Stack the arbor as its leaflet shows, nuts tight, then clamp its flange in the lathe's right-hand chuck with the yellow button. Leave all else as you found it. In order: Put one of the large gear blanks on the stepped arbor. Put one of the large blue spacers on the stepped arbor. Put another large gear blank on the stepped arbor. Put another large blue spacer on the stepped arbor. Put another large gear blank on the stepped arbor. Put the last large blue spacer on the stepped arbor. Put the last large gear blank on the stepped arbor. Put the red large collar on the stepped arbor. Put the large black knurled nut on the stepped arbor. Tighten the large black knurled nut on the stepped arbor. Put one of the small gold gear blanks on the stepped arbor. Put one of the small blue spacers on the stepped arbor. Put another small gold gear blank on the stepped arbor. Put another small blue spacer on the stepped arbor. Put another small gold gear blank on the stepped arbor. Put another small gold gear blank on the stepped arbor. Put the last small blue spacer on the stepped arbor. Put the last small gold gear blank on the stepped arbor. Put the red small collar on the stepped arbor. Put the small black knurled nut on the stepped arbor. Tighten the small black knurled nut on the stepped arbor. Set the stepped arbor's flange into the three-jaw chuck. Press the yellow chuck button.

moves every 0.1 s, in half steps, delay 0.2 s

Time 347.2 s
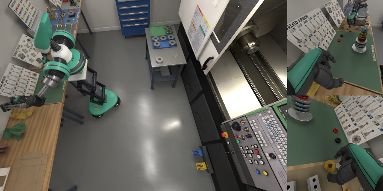C565 R165825520513599493453500412033t515513625i515580626m506543575r490540566l479539559e242744560 L184790375537587533567500426035t515487625i515419625m507456574r490459566l479461560e262734345

hold
R498506498
R497516492
R496528485502500502500
R496538485
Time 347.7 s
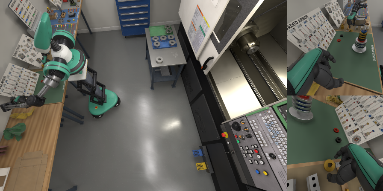C565 R165826520513599494454500411033t515513625i515580626m506543575r490540566l479539559e242744559 L184790375537587533567500426035t515487625i515419625m507456574r490459566l479461560e262734345

R497536490
R499528496
R500516500
hold
R500502500
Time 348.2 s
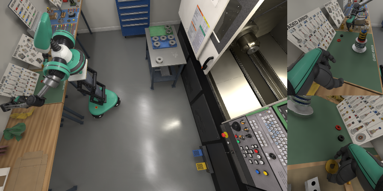C565 R164834517512599494454501411033t515513625i515580626m506543575r490540566l479539559e240749554 L184790375537587533567500426035t515487625i515419625m507456574r490459566l479461560e262734345

hold
Rt500501500i500499500
Rt500505500i500495500
hold
Rt500505500i500494500
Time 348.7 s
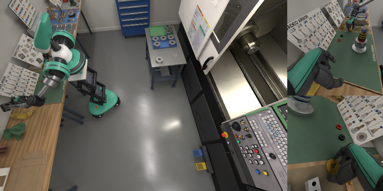C565 R164835517512599494454500411033t515514625i515579626m506543575r490540566l479539559e240749553 L184790375537587533567500426035t515487625i515419625m507456574r490459566l479461560e262734345

Rt500504500i500494500
Rt500504500i500499500
Rt501505499i501493499m500500499r500500499
Rt501507499i501492498m500500497r500500498l500501498
Rt501508499i501490498r500500497
Rt500507499m500500497r500500497l500501498
Ri500493499m500500498l500500498
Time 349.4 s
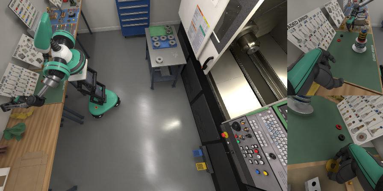C565 R164835517512599494453500411023t516520624i515572625m506544573r490540565l479539558e240749554 L184790375537587533567500426035t515487625i515419625m507456574r490459566l479461560e262734345

Rt499506499i500494499m500500498r500501498
Rt500506499i501493499m500500498r500501498l500500498
R502504502t500507499i501492499m500500497
R502490502t500508498i501491498r499500498l501501498
R502472502t500509498i501489498m500501498
R500450500t500510498i501489497m500501498r500501498l500501498
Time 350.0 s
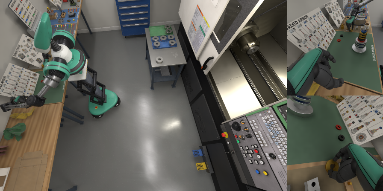C565 R164834517512599494453500411016t516524624i516568625m507544568r490541561l478540555e240749554 L184790375537587533567500426035t515487625i515419625m507456574r490459566l479461560e262734345

R500436498500502500500t501506499i501493498m500500497r500501497l500501498
R500438496500510500500t500506499m500500497
R505454491500520500500t501508498i501492498r500501498l500501498e518468534
R512476483498534500500t501511497i501490497m500501498r500501498e524468537
R517494478498548500500t501513497i501488497e526474535
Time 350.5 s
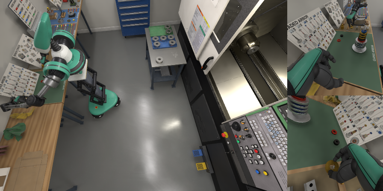C565 R164823517512599494451501413017t515524624i516567625m507544565r490542558l478541552e242743561 L184790375537587533567500426035t515487625i515419625m507456574r490459566l479461560e262734345

R519506474498554500500t501515496i501486496
R518506472498554500500t501517496i502484495
R520506472498552500500
R520506472498550500500e519510508
R520506472498550500500e528530505
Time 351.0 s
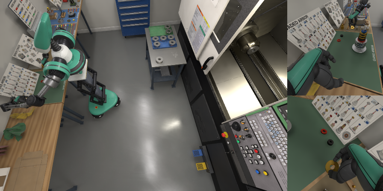C565 R169822511508599489418501443017t515524624i515567625m507545563r490543556l478542551e248737568 L184790375537587533567500426035t515487625i515419625m507456574r490459566l479461560e262734345

R519508474500556500500
R520510472500562500500
R520510468500566500500
R520510468500568500500
R520510468500568500500
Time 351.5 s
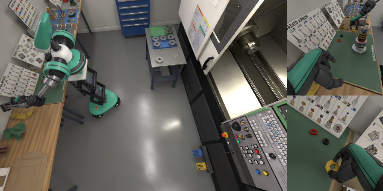C565 R174824504502599486401500488017t515524624i516567625m507545563r490543556l478542551e253743569 L184790375537587533567500426035t515487625i515419625m507456574r490459566l479461560e262734345

R520510468500568500500
R520510468500566500500e484550448
R520510470502562498500e481546443
R517510476502552498500e482538447
R514508482502538498500
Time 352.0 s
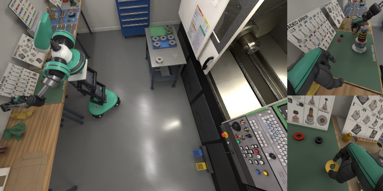C565 R178826496493599486411500546017t515524624i516567625m507545563r490543556l478542551e252756560 L184790375537587533567500426035t515487625i515419625m507456574r490459566l479461560e262734345

R509510489502524498500
R504516497
R502522500
R500526500
R500524498
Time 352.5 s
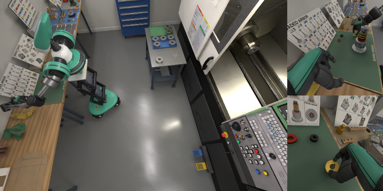C565 R181830492491599490425500566017t515524624i516567625m507545563r490543556l478542551e250763551 L184790375537587533567500426035t515487625i515419625m507456574r490459566l479461560e262734345

R502522500
R502516500
hold
hold
hold
